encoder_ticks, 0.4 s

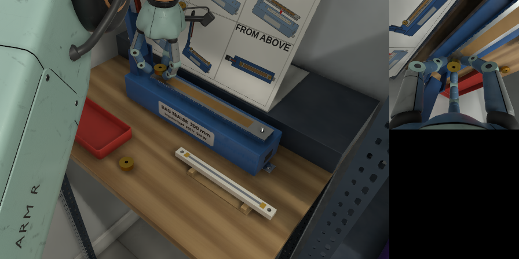R joints -6 41 59 3 69 -169, 622 86 103, 3 7 -100, -99 10 -2, 32, tips 0 -24 147, 21 12 147, -21 12 147. Torso joints 239. Base. Camera 48 -141 517, 70 17 -70, 28 -96 4
1977,2517,2715,2085,2832,124,32,0,-24,147,21,12,147,-21,12,147,239,0,0,2048

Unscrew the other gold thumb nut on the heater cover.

1977,2515,2720,2086,2825,482,32,0,-24,147,21,11,147,-21,12,147,239,0,0,2048
